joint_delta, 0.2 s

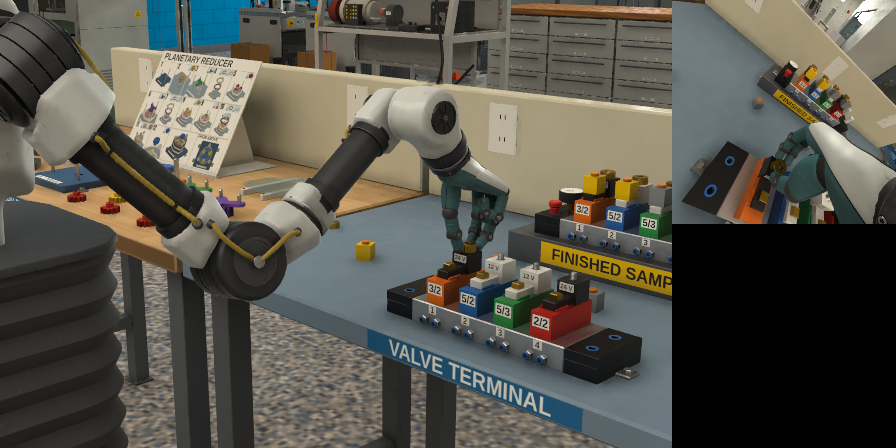R joints 38 15 90 13 -89 2, 597 -332 113, 0 -1 -100, 100 -5 0, 16, tips 19 31 124, 24 63 125, 6 62 124, -10 41 58, -21 40 52. Torso joints 355. Base. Camera -464 -1200 513, 65 71 -26, 73 -68 -1

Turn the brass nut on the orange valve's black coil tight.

R500487500462499538485t497518494i498492497m500495498r500500499l500500499 B500500500
